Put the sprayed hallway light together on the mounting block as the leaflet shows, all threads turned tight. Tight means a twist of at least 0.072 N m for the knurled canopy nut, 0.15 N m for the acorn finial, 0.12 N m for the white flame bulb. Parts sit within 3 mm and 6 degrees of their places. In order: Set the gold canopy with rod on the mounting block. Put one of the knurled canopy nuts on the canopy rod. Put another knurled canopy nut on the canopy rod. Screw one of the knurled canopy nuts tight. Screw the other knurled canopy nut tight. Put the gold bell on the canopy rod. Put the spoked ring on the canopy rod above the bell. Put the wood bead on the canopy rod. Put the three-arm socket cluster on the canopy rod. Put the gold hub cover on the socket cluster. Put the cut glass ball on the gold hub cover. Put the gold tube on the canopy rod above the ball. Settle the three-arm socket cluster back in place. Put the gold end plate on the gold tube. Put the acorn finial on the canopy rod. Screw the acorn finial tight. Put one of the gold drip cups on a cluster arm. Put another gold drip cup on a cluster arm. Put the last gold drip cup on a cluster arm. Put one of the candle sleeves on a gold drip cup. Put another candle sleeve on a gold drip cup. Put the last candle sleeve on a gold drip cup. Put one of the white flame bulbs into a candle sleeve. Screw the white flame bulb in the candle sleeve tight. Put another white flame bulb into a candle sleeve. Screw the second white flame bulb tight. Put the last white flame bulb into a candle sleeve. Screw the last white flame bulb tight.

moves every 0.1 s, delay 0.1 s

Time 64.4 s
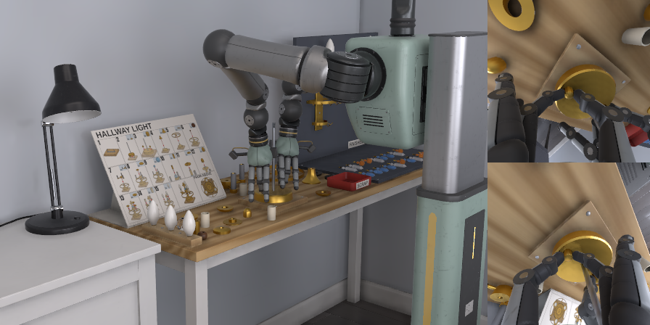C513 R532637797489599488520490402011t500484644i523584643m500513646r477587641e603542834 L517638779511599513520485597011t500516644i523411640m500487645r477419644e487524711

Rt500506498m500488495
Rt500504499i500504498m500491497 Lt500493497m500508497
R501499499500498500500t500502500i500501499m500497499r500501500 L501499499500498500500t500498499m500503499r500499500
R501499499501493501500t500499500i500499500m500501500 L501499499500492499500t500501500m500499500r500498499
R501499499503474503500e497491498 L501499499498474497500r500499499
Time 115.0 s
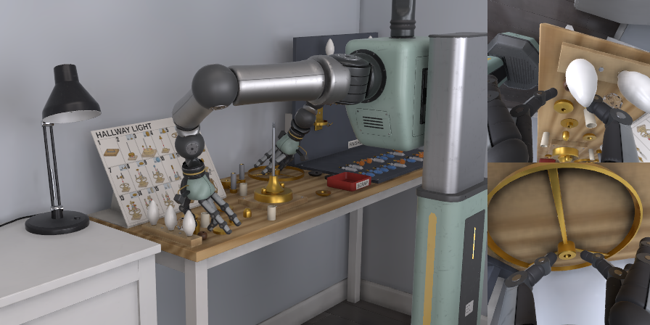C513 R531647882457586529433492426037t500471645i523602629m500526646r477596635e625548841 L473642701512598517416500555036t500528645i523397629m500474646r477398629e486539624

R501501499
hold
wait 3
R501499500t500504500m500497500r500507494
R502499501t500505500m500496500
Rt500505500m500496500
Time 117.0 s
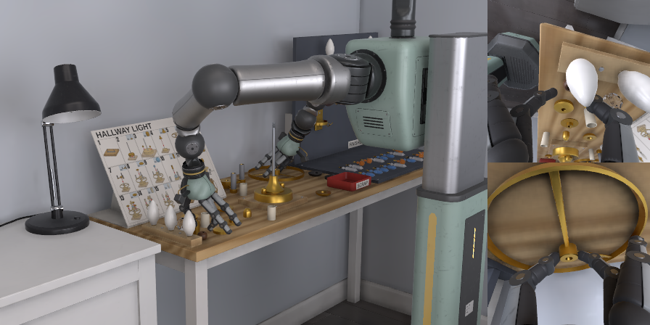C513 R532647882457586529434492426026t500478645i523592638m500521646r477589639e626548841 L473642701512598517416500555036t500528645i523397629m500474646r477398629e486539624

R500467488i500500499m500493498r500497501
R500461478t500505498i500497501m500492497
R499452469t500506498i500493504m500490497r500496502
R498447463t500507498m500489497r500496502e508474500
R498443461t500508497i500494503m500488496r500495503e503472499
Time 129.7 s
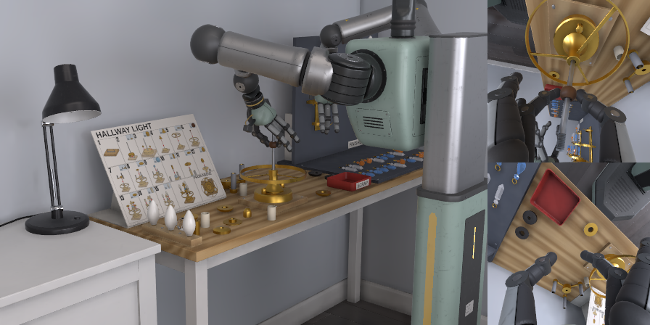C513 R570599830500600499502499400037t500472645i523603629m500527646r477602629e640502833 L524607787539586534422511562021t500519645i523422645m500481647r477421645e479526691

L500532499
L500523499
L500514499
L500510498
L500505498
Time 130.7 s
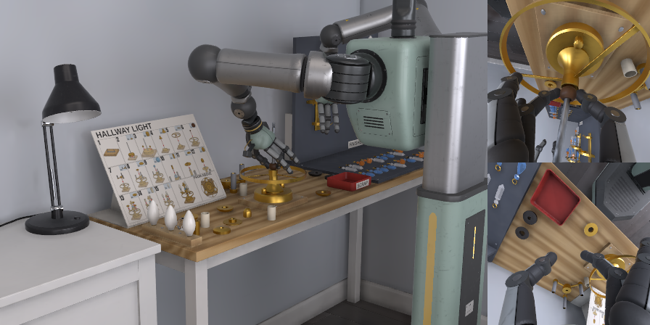C513 R570600831500600499502499400037t500472645i523603629m500527646r477602629e640502833 L524621787540585535422511562021t500519645i523422645m500481647r477421645e478533693

L500499499m500499500
L500497499t500501500
L501488499t500501500
L501478499t500501500m500499500e500486497
L502467500500499500500t500505500i500498499m500496500r500498499e502480498
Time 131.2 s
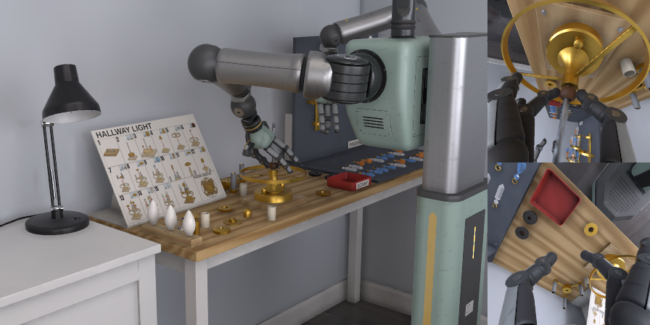C513 R570600831500600499502499400037t500472645i523603629m500527646r477602629e640502833 L524618787540585535422511561025t500521645i523422645m500479647r477421645e478530692

L502458504500498500500t500509500i500488493m500492500r500488493
L504450511500495500500t500511500i500483491m500490500r500483489
L506447518500491501500t500512500i500484490m500489500r500483489
L506445524500489502500t500511500i500488491m500490500r500488491
L502449529500487502500i500495496r500493494e515472520
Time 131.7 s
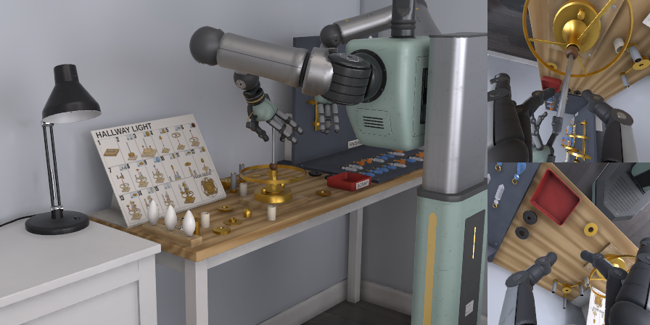C513 R570600831500600500502500400037t500472645i523603629m500527646r477602629e640502833 L525594793535585538416510553048t500533645i523405636m500467647r477403634e482517694

L489475536500484502500r500497497e515484526
L477506540500482502500e512502530
L470532536499483501500i500496496
L468544530500486501500i500496496
L469549525500489502500
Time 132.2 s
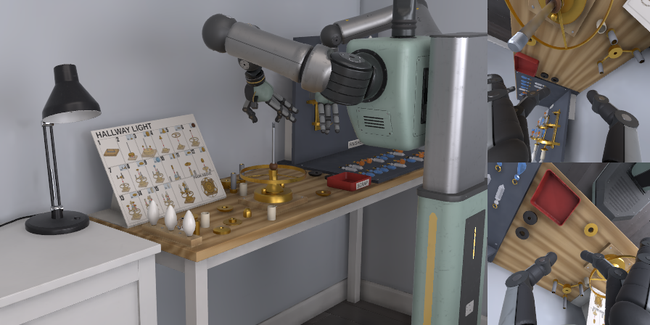C513 R570600831500600499502499400037t500472645i523603629m500527646r477602629e640502833 L517590812521587545405508529058t500539645i523401632m500463647r477402633e487516706

L470549523500489502500i500498498
L470551523500489502500
L470552523500489502500
L470550523500489502500i500495496
R500499499 L471548522500490502500
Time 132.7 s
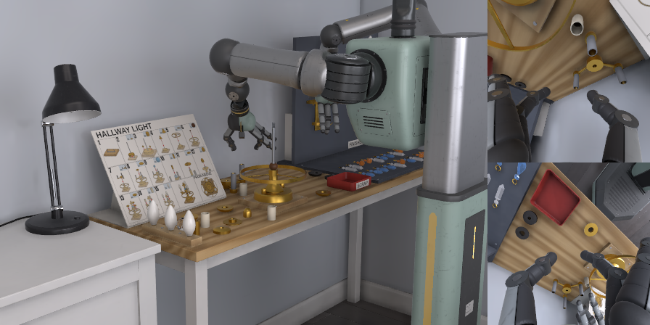C513 R570600831500600500502500400037t500472645i523603629m500527646r477602629e640502833 L500619827509588547400506507059t500539645i523403634m500463647r477402633e493536722

L474544519500491502500i500496496
L479536515500492501500i500497497
L485526510500494501500i500497497
L490516506501496501500
L494509502
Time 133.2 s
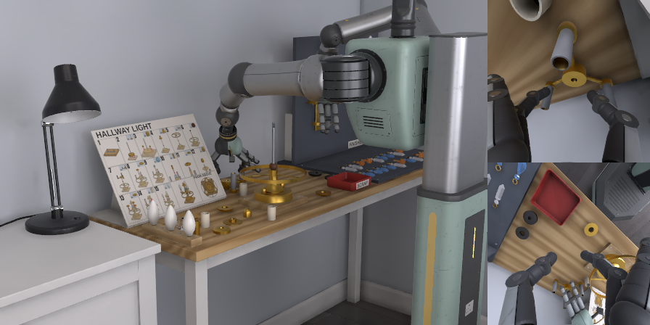C513 R570600831500600499502499400037t500472645i523603629m500527646r477602629e640502833 L488638837501588547400505493059t500539645i523401632m500463647r477402633e505550733

L497504500500499501500
L499501499i500496496
hold
hold
hold
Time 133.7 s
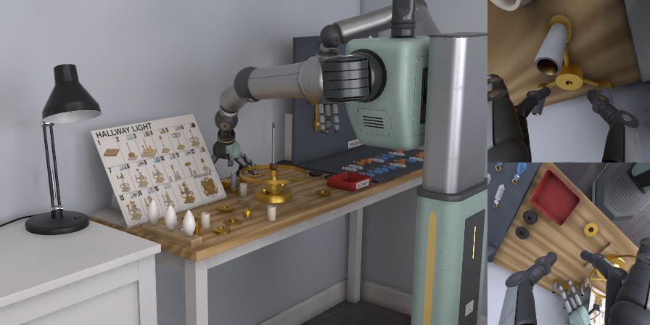C513 R570600831500600499502499400037t500472645i523603629m500527646r477602629e640502833 L487641838499588547400504491059t500539645i523400632m500463647r477402633e507551734

hold
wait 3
L501499497
hold
hold
hold
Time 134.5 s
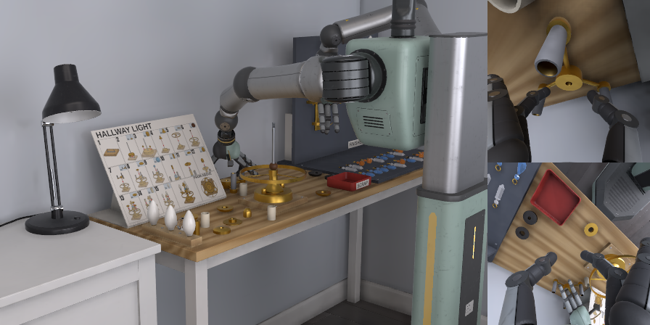C513 R570600831500600499502499400037t500472645i523603629m500527646r477602629e640502833 L487641838499588547400504491059t500539645i523400632m500463647r477402633e506551734

L502506498
L503512498
L502514498
L500510499
L501507498
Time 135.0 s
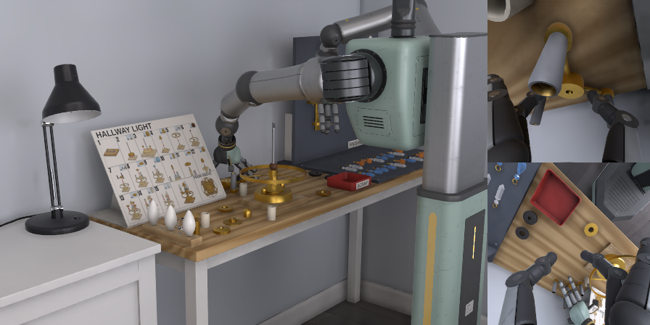C513 R570600831500600499502499400037t500472645i523603629m500527646r477602629e640502833 L487646838499588547400504491059t500539645i523400632m500463647r477402633e509555735

L502503498
hold
hold
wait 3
L500499499t500496500i500497498m500504500r500496496
Lt500493500m500507500
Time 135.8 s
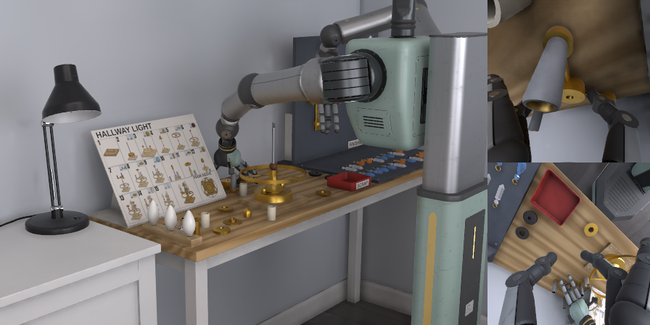C513 R570600831500600499502499400037t500472645i523603629m500527646r477602629e640502833 L487647838499588547400504491058t500539645i523400631m500463647r477402633e510556736

L500499499t500490500m500510500
Lt500495500m500506500
Lt500495500m500505500
Lt500497499m500505498
Lt500494498i500504503m500511497r500498498
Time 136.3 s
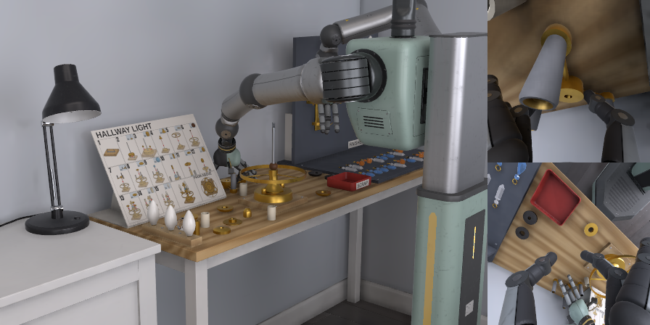C513 R570600831500600499502499400037t500472645i523603629m500527646r477602629e640502833 L487647838499588547400504491044t500532645i523398629m500470647r477402633e510556736

Lt500490497i500506505m500516495r500501501
Li500506505r500504503
Lt500490498i500506505m500515496r500505504
Li500506505r500505504
Li500507505r500505504
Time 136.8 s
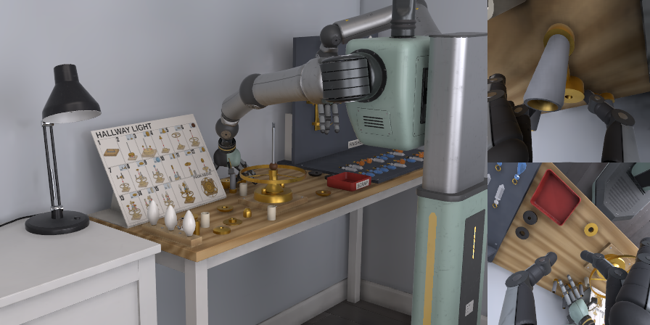C513 R570600831500600499502499400037t500472645i523603629m500527646r477602629e640502833 L487647838499588547400504491041t500531644i523405635m500472646r477407637e510556736

Lt500493499i500504503m500512498r500502502
Lt500498499i500499499m500504499r500499499
Lt500501500i500496497m500499500r500497498
Li500496497
Lt500501500
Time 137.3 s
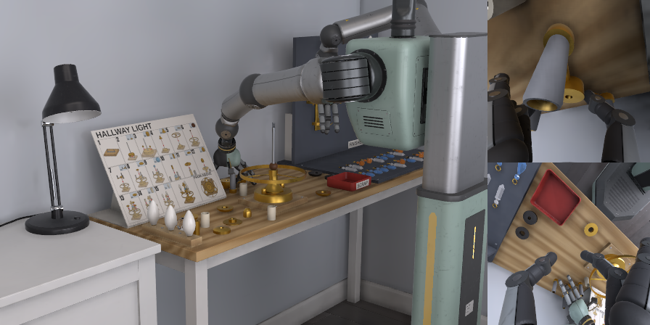C513 R570600831500600499502499400037t500472645i523603629m500527646r477602629e640502833 L487647838499588547400504491044t500532644i523407637m500470647r477408638e510556736

Lt500501500m500499500
Lt500503500m500497500
Lt500508500i500497498m500492500r500497498
Li500495496m500493500r500495496
Lt500505500i500494495r500493494
Lr500493494
Lr500493494
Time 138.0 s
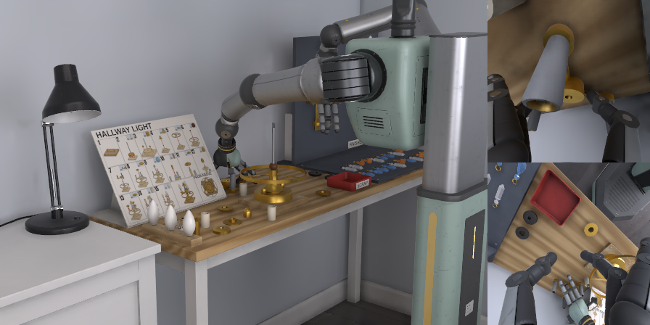C513 R570600831500600499502499400037t500472645i523603629m500527646r477602629e640502833 L487647838499588547400504491058t500539644i523402633m500463647r477403634e510556736

Li500496496r500496497
Lr500496496
Li500496496r500498498
hold
Li500496496
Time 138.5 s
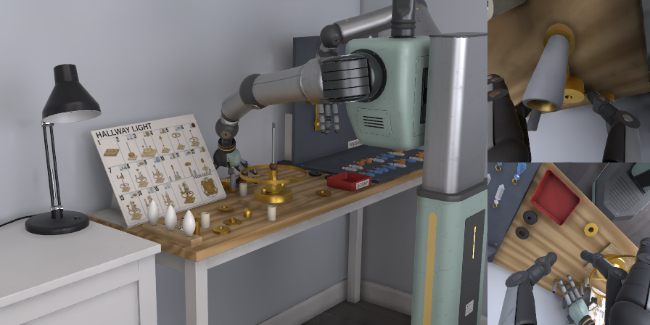C513 R570600831500600499502499400037t500472645i523603629m500527646r477602629e640502833 L487647838499588547400504491059t500539644i523400632m500463647r477398629e510556736

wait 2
L500499498t500497500i500497497m500503500
L499499498t500493500m500507500
Lt500490500m500510500
L500498498t500498500m500503499
Lt500495499i500498498m500508498r500503503
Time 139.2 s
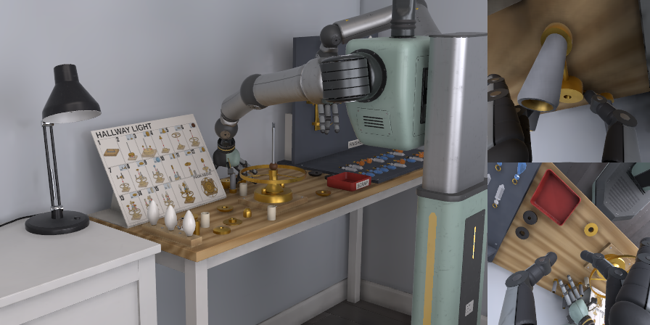C513 R570600831500600499502499400037t500472645i523603629m500527646r477602629e640502833 L487647839499588547400504491047t500533645i523401633m500469647r477398629e511556737

Lt500492499i500501501m500513497r500506505
Lt500491498i500504504m500514497r500506505
Lt500490498i500506504m500514497r500506505
Li500506504r500506505
Li500507504r500506505
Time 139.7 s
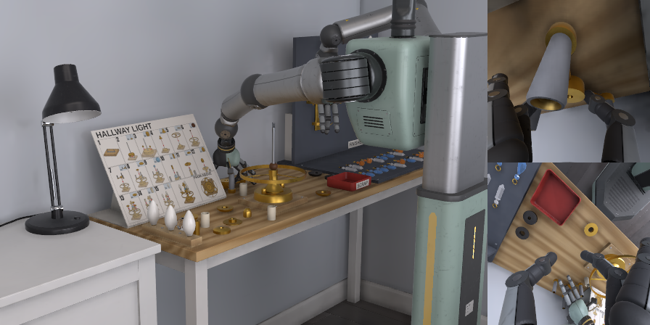C513 R570600831500600499502499400037t500472645i523603629m500527646r477602629e640502833 L487647839499588547400504491041t500531644i523407637m500473646r477404635e511556737

Li500507504r500506504
Li500507504
L501497497i500507504r500503502
L501489497i500507504r500504502
L502478496500501500500
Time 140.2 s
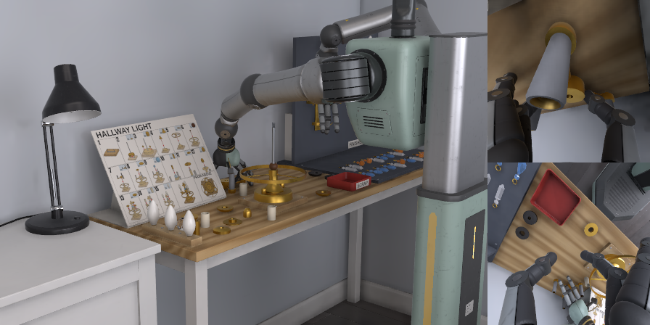C513 R570600831500600499502499400037t500472645i523603629m500527646r477602629e640502833 L487646838499588547400504491041t500531644i523418643m500473646r477412641e510555736

L505468492500503500500e482474490
L508460487501505500500t500490498r500504502
L512451481500507500500i500501500r500505502
L515445478500508500500
L516441477500509499500i500501500r500504502
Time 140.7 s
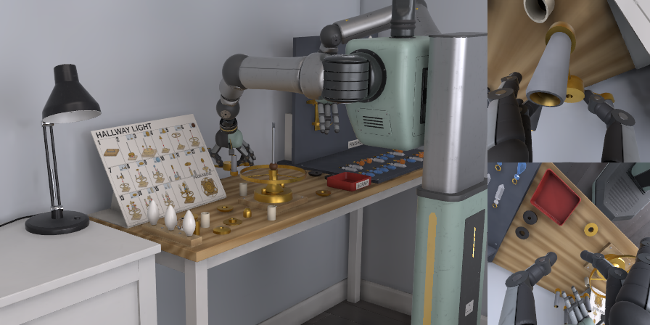C513 R570600831500600499502499400037t500472645i523603629m500527646r477602629e640502833 L491624832503588547400503501041t500531644i523422645m500472646r477419644e496537725

L516441477500509499500
L516441477500509500500
L517441477500509500500e494462480
L518443475499510499500
L520445472499510499500
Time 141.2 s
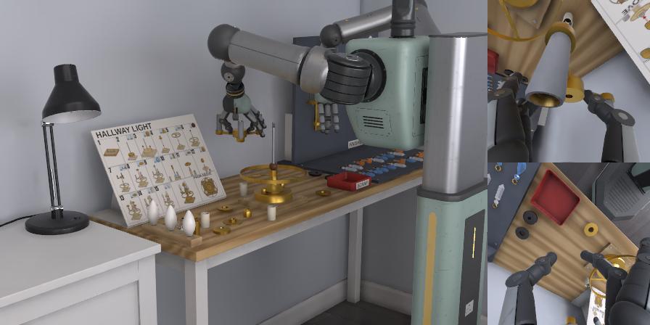C513 R570600831500600499502499400037t500472645i523603629m500527646r477602629e640502833 L499596821510588546401503516041t500531644i523422645m500472646r477421645e490521714

L524450467500510499500
L527456463500510500500
L531469457500510500500
L534482454500510499500e492490468
L531492457499509499500e493494472
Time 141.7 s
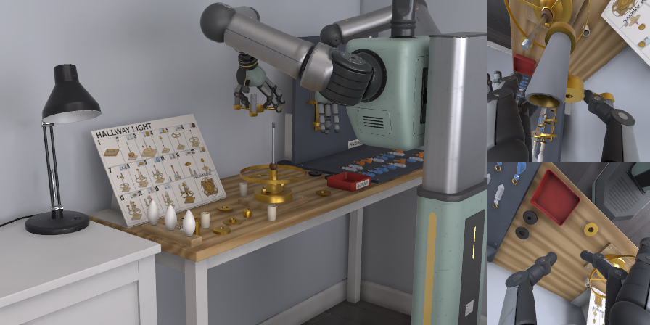C513 R570600831500600499502499400037t500472645i523603629m500527646r477602629e640502833 L515575799519588544406503535041t500531644i523422645m500472646r477421645e485507694

L527497463499507499500e494498478
L519502475500504499500
L511505486500503500500
L505504493
L503502496
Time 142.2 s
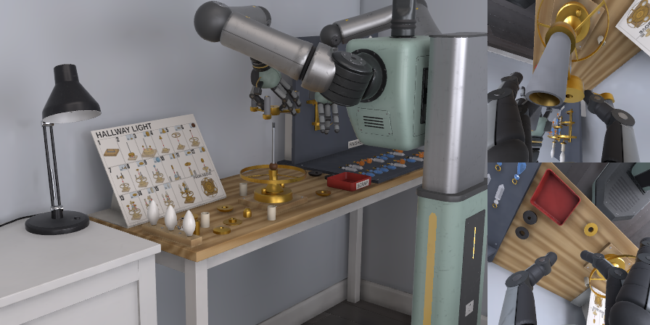C513 R570600831500600499502499400037t500472645i523603629m500527646r477602629e640502833 L524576787522588542409503542041t500531644i523422645m500472646r477421645e483507686

L502500497
hold
hold
L500499499
hold
hold
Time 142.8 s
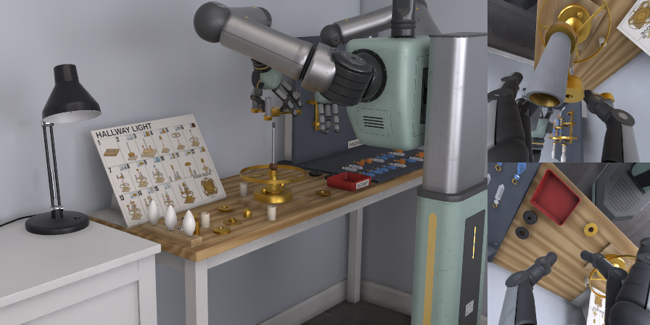C513 R570600831500600499502499400037t500472645i523603629m500527646r477602629e640502833 L524576787523588541409504542041t500531644i523422645m500472646r477421645e483507686

hold
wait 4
L501505500500498500500
L502510501500495499500
L502511500
L501509499500498500500
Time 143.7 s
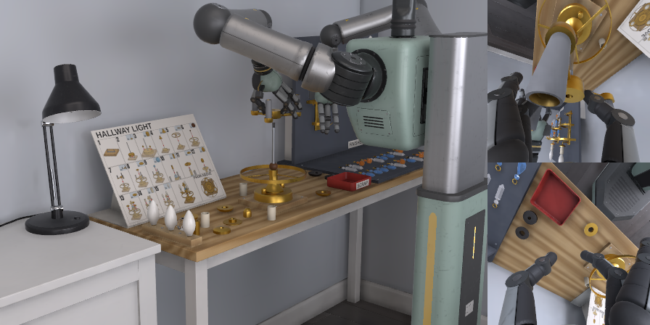C513 R570600831500600499502499400037t500472645i523603629m500527646r477602629e640502833 L525579788522588542408505538041t500531644i523422645m500472646r477421645e482509687

L500507499
L501506498500499500500
hold
L500500499
hold
